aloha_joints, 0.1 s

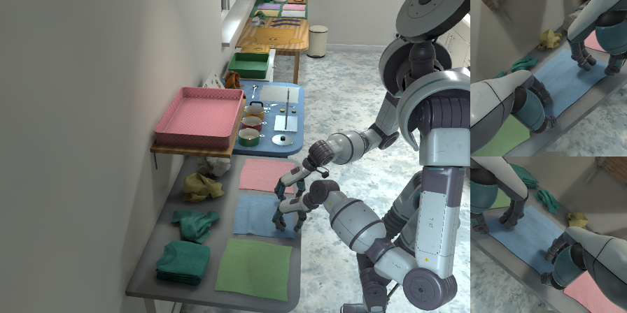R joints 10 30 -38 128 -2 -75 38, 436 -70 774, 1 -1 -100, 98 18 0, 31, tips 21 32 154, 30 84 154, 6 84 154. L joints 10 35 -39 129 -1 -74 42, 431 98 773, 0 1 -100, -99 16 0, 31, tips 22 -32 153, 30 -84 155, 6 -84 155. Torso joints 536. Base. Camera 456 1285 1892, 13 -82 -56, -99 -15 -1
[0.174, 0.606, -0.673, 2.252, -0.012, -1.285, 0.734, 0.26, 0.022, -0.032, 0.153, 0.030, -0.084, 0.155, 0.006, -0.084, 0.155, 0.171, 0.520, -0.665, 2.234, -0.043, -1.303, 0.670, 0.26, 0.021, 0.032, 0.154, 0.030, 0.084, 0.154, 0.006, 0.084, 0.154, 0.536, 0.000, 0.000, 0.000]

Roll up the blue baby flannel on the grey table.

[0.163, 0.611, -0.671, 2.237, -0.018, -1.259, 0.737, 0.26, 0.022, -0.031, 0.154, 0.030, -0.084, 0.155, 0.006, -0.084, 0.155, 0.161, 0.523, -0.665, 2.218, -0.049, -1.278, 0.673, 0.26, 0.021, 0.032, 0.154, 0.030, 0.083, 0.154, 0.006, 0.084, 0.154, 0.536, 0.000, 0.000, 0.000]
